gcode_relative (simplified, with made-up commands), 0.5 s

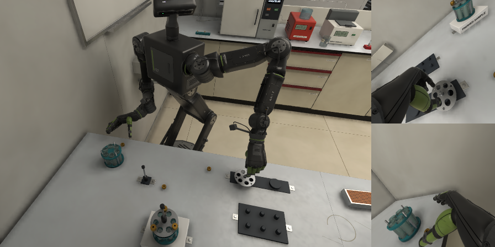R 412 -6 57, 80 48 -37, 56 -81 16, 96, tips 15 -12 123, 21 106 124, 4 106 125, -13 107 122, -28 104 102. L 164 599 70, 0 1 -100, -81 -59 -1, 17, tips 15 -25 124, 15 -70 125, 6 -43 74, -10 -40 66, -21 -39 60. Base. Camera 726 740 824, -54 -49 -69, -68 73 1

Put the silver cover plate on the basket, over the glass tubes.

T2 G91 G1 X1.1 Y0.1 Z-31.2 A-0.3 B0.0 C0.0 S17.1
